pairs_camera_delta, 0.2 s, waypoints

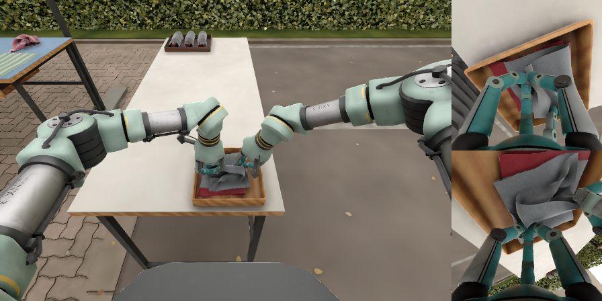R 59 41 721, -32 45 83, -70 -71 11, 0, tips 0 -8 148, 7 5 149, -4 6 148. L -54 63 701, -6 63 78, -17 -77 61, 2, tips 0 12 145, 6 -3 143, -7 -5 144. Base. Head 0 45. Camera 1422, 0 -70 -71

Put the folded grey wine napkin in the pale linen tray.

R: position x=+0 y=+6 z=+0 rotation rx=-0.6 ry=+0.3 rz=-0.3 grip=+13 thumb thumb_x=+0 thumb_y=+18 thumb_z=-10 index index_x=-21 index_y=-13 index_z=-15 middle middle_x=+19 middle_y=-14 middle_z=-14 | L: position x=-1 y=+9 z=-1 grip=-2 thumb thumb_x=+0 thumb_y=-9 thumb_z=-4 index index_x=-9 index_y=+5 index_z=-5 middle middle_x=+10 middle_y=+7 middle_z=-7 | base forward=+0 left=+0 turn_left=+0.0 | head pan=+0.1 tilt=+0.0
